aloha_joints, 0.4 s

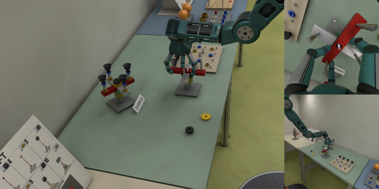R joints -25 29 63 -43 -87 -97, 539 123 113, 3 -5 -100, -53 84 -5, 64, tips 0 -12 154, 51 30 153, -43 25 152. Torso joints 813. Base. Camera -313 989 877, 65 -48 -59, -66 -74 -12
[-0.435, 0.504, 1.103, -0.747, -1.513, -1.692, 0.43, 0.000, -0.012, 0.154, 0.051, 0.030, 0.153, -0.043, 0.025, 0.152, 0.813, 0.000, 0.000, 0.000]

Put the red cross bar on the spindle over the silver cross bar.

[-0.437, 0.498, 1.085, -0.748, -1.483, -1.688, 0.33, 0.000, 0.010, 0.142, 0.040, 0.023, 0.152, -0.032, 0.019, 0.151, 0.813, 0.000, 0.000, 0.000]
